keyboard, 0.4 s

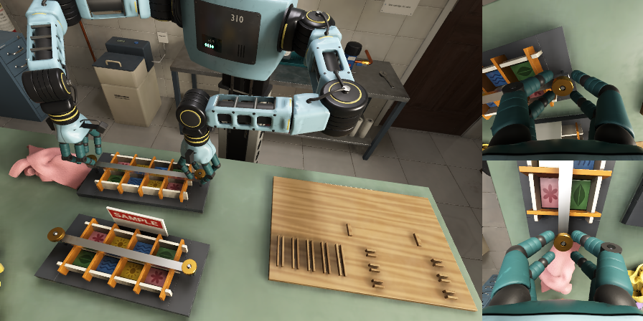R -389 547 474, 0 100 0, -6 0 -100, 24, tips 19 -19 131, 19 20 131, -19 20 131, -19 -20 131. L -75 561 439, 0 100 -1, 93 -1 -38, 25, tips 19 20 131, 19 -21 131, -19 -20 131, -19 20 131. Base. Camera 1500, 6 75 66, 100 -7 0

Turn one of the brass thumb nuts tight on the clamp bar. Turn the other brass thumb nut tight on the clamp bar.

R> f6 q4 x14 thumb 0 7 0 index 0 -6 0 middle 0 -6 0 ring 0 6 0 L> w1 x13 thumb 0 -7 0 index 0 5 0 middle 0 5 0 ring 0 -6 0
